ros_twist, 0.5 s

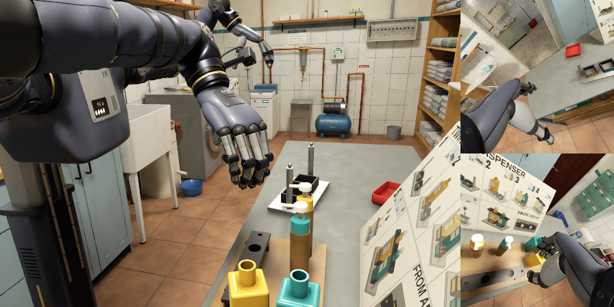R 474 -213 229, 0 1 -100, 73 -68 0, 41, tips 15 19 124, 21 74 125, 4 76 125, -12 75 122, -27 77 109. L 417 446 346, 0 0 -100, -100 0 0, 96, tips 15 12 123, 21 -106 124, 4 -106 125, -13 -107 122, -28 -104 102. Base. Camera 543 -687 425, -18 93 -32, 98 17 -5

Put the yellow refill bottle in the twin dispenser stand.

right_twist: {linear: {x: 0.028, y: -0.185, z: -0.081}, angular: {x: -0.01, y: 0.01, z: -0.60}}
right_gripper: {position: 0.040}
right_thumb: {thumb_x: 0.000, thumb_y: -0.013, thumb_z: 0.002}
right_index: {index_x: 0.000, index_y: 0.003, index_z: -0.001}
right_middle: {middle_x: 0.000, middle_y: -0.001, middle_z: -0.001}
right_ring: {ring_x: 0.000, ring_y: 0.000, ring_z: 0.000}
right_little: {little_x: 0.000, little_y: 0.000, little_z: 0.000}
left_twist: {linear: {x: 0.000, y: 0.000, z: 0.000}, angular: {x: 0.00, y: 0.00, z: 0.00}}
left_gripper: {position: 0.096}
left_thumb: {thumb_x: 0.000, thumb_y: 0.000, thumb_z: 0.000}
left_index: {index_x: 0.000, index_y: 0.000, index_z: 0.000}
left_middle: {middle_x: 0.000, middle_y: 0.000, middle_z: 0.000}
left_ring: {ring_x: 0.000, ring_y: 0.000, ring_z: 0.000}
left_little: {little_x: 0.000, little_y: 0.000, little_z: 0.000}
cmd_vel: {linear: {x: 0.000, y: 0.000}, angular: {z: 0.000}}
